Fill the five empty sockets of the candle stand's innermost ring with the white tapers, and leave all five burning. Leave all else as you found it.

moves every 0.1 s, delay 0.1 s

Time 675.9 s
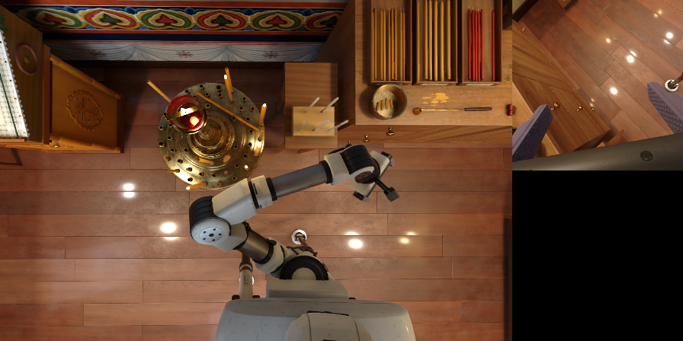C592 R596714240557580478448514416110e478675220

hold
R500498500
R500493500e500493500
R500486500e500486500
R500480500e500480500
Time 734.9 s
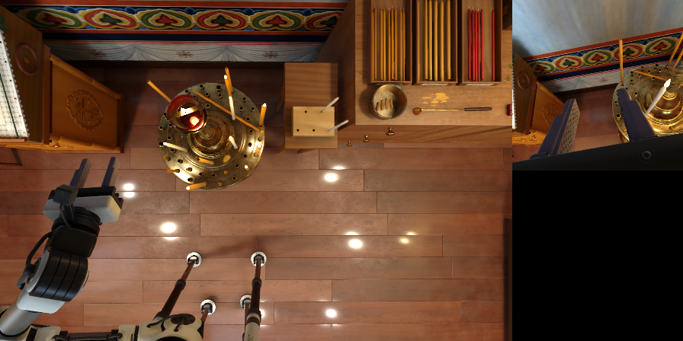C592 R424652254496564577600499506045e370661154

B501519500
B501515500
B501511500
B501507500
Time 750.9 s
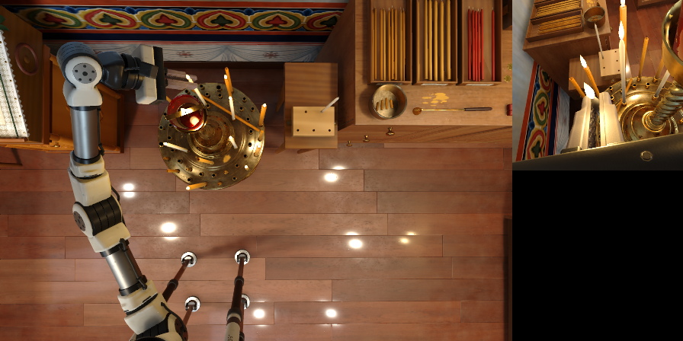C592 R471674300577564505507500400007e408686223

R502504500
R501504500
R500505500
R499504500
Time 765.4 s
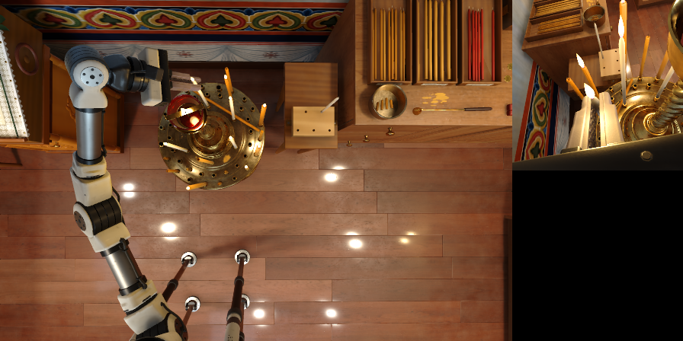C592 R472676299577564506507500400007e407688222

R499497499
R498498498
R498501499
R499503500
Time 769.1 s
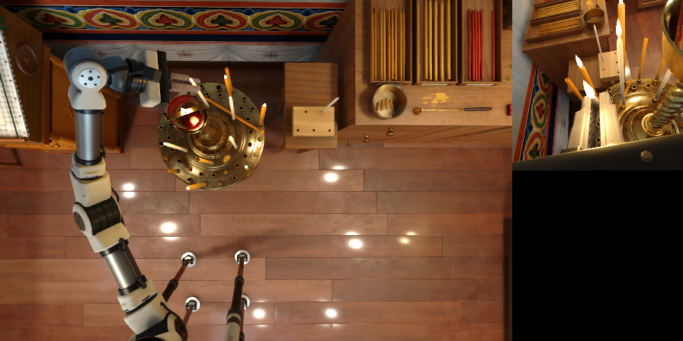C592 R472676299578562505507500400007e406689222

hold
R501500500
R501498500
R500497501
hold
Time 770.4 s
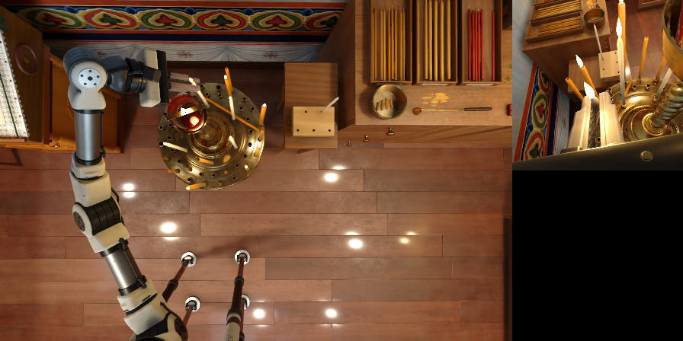C592 R472676299578562506507500400007e406689222

R500500501
R500498501
R500497500
R500498500
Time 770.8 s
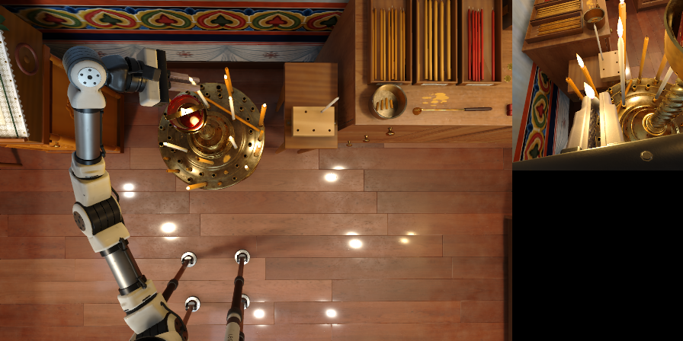C592 R472676299578563505507500400007e406689222

hold
R500501501
R500502500
R500503500
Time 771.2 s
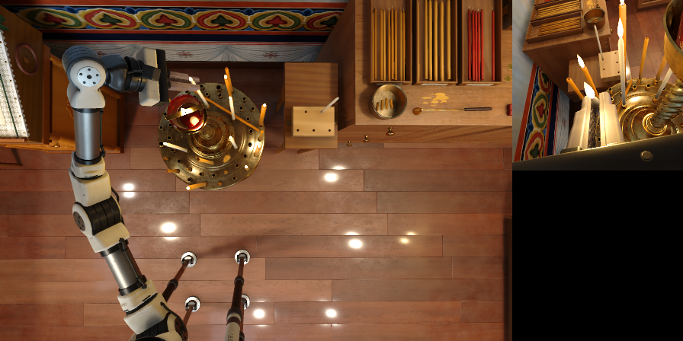C592 R472676299578563505507500400007e407688222

R500503500
R500503500
hold
hold
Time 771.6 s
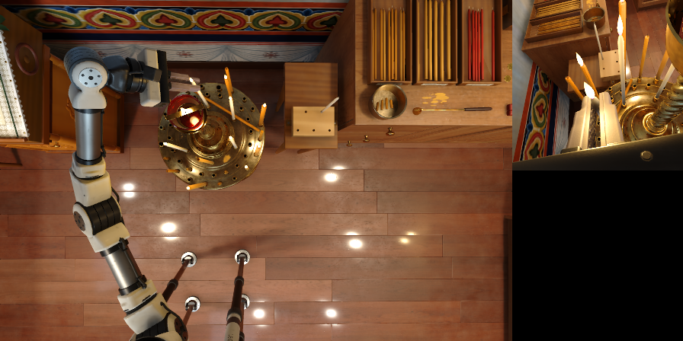C592 R472677299578563505507500400007e406689222

hold
R500505500
R500511500
R500511500
R500507500
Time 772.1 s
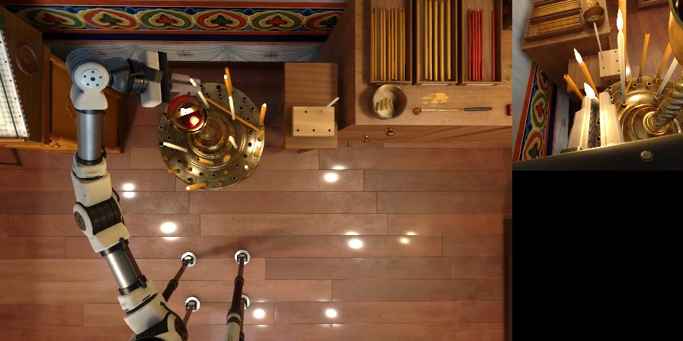C592 R472679299578563505507500400007e406691222

R500504500
R500502500
hold
hold
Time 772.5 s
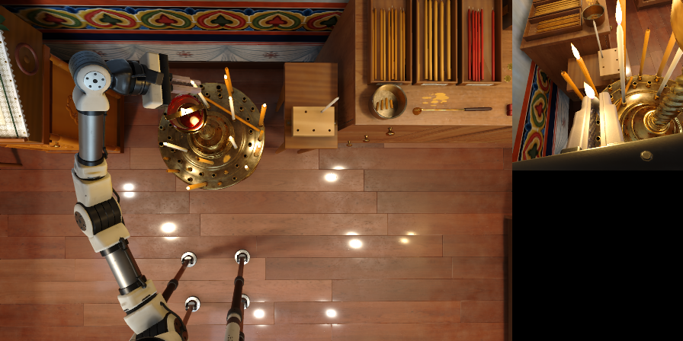C592 R472681299578562506507500400007e405692221

R501502500500500500515
hold
hold
hold
hold
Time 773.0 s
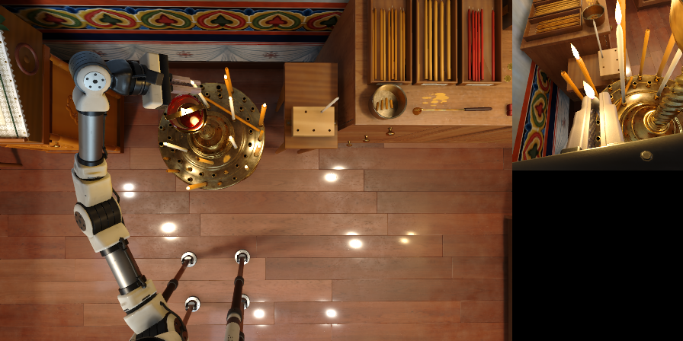C592 R472681299578563506507500400015e405693221

hold
R496496500
R490492500
R484487499
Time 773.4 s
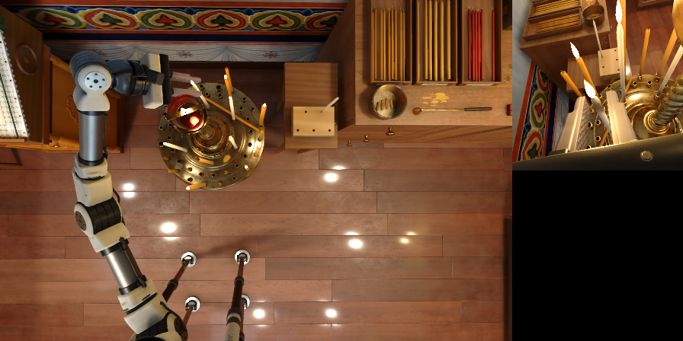C592 R471681299578562506507500400022e405691221

R480484498
R483486498
R491493499
hold
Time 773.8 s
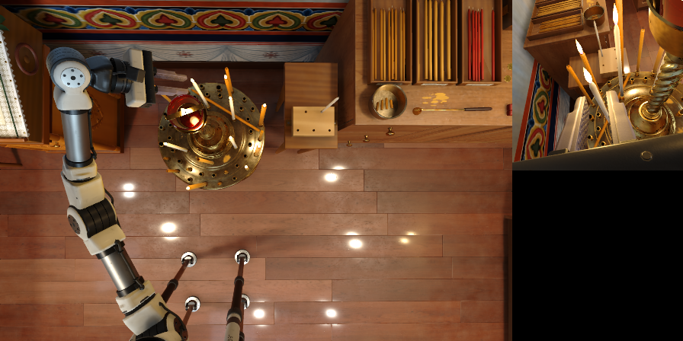C592 R464675298578562506507500400022e403688220

hold
hold
hold
R495489505498496501500
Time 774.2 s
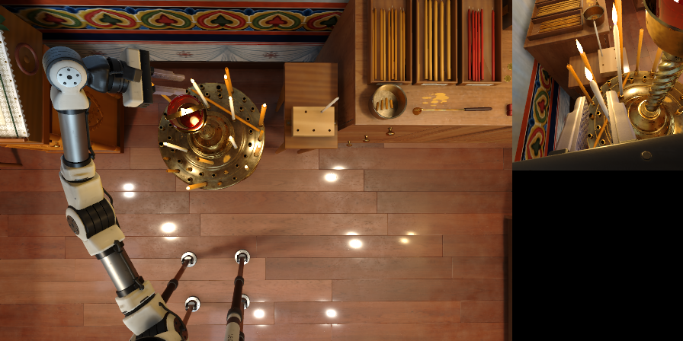C592 R464675298578562505507500400022e403688220

R491477510496491501500
R495463513495486501500
R505456514493482501500
R521456511491480501500
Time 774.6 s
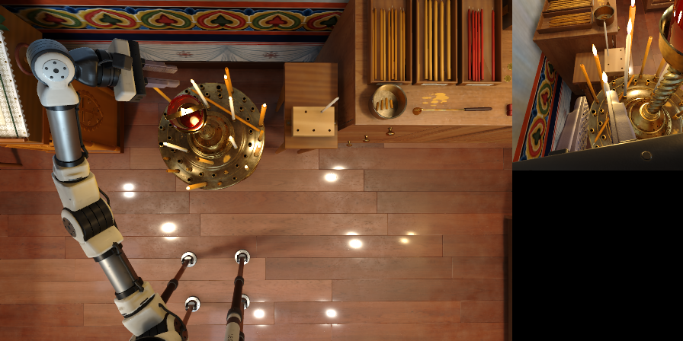C592 R462663303576564513522494403022e408674221

R534461508491480500500
R543467505492481499500
R548474503493482499500
R552480501494483499500
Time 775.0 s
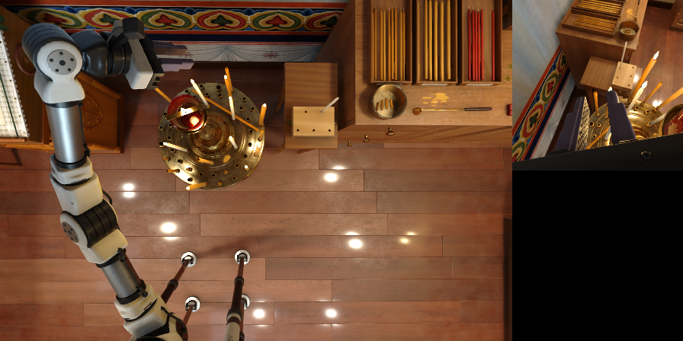C592 R477648306570567525548481414022e417663222

R553485500495483499500e525488505
R554489501496483500500
R554493501496483500523
R555498501497483501500
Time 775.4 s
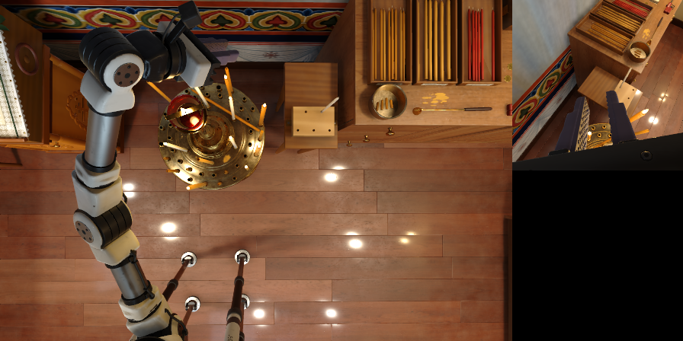C592 R499642306563569536568475431022e429657223

R554502501498483501500
R553507501499483502500
R552511501499483503500
R552515500499483503500
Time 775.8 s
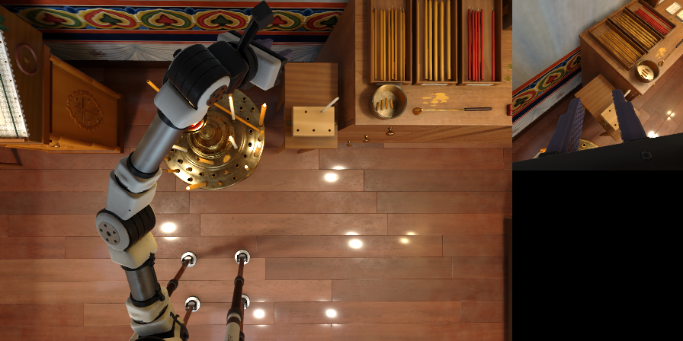C592 R522644306550572548583475451045e446652222

R550519499500483504500
R547525499500483504500
R544529498501484504500
R541534496501485505500
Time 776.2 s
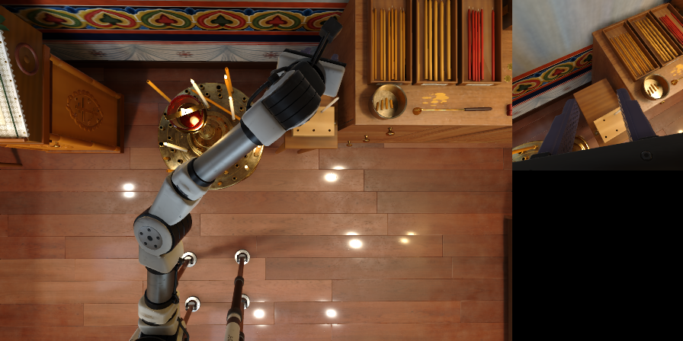C592 R544653306532575557594480474045e466652220

R538538494501486505500
R534542493502488505500
R529545492503490505500
R524548491503491505500
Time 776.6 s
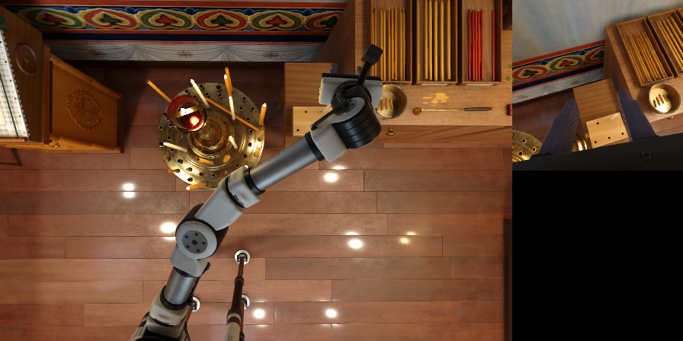C592 R559670303515576564599487492045e482658217

R521550491503492505500
R517552491503494505500
R514553491503495504500
R511553492504497504500
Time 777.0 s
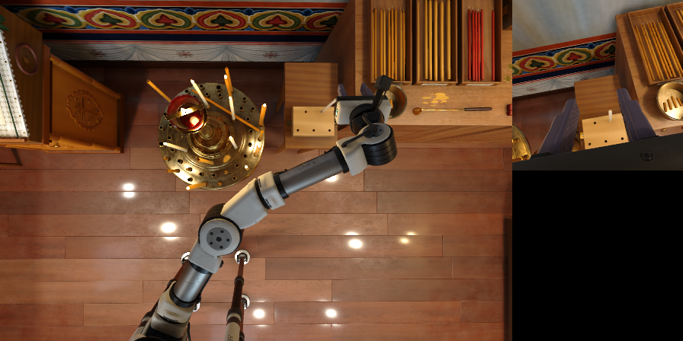C592 R567691299502573568600495503045e488667217

R509554492504498504500
R506554494504499503500
R503553497504501502500
R500548500504502501500
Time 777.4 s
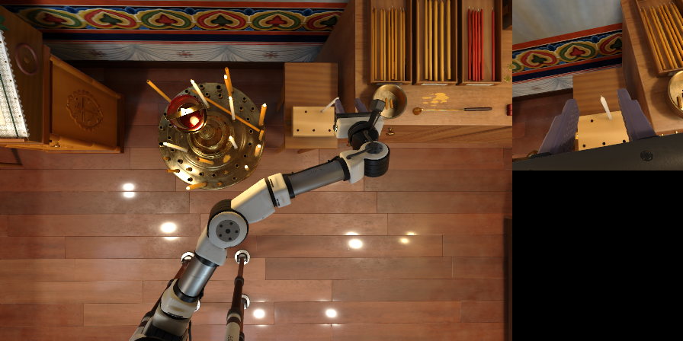C592 R571714296497568573600499505045e488677220

R499541501503503501500
R499531502502503500500e494519506
R498522503501503499500e492515506
R498513502e494506503
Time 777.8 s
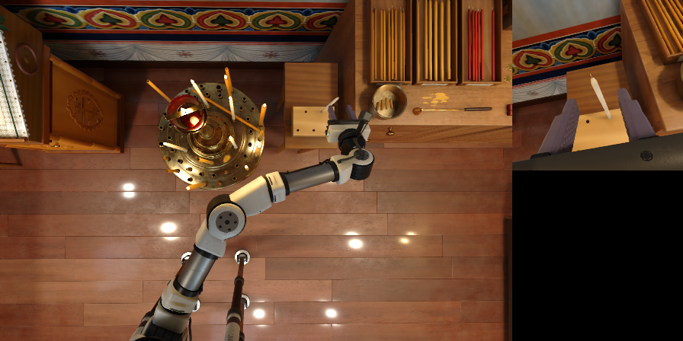C592 R571730297499565576600500502045e485685222

Re499501501
hold
hold
R499506507501500500500
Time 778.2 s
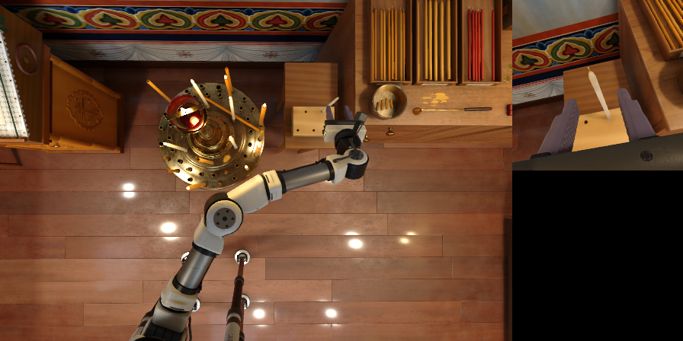C592 R570732297500565576600500500045e485685222

R499510514
R500514518
R500513517
R499511513
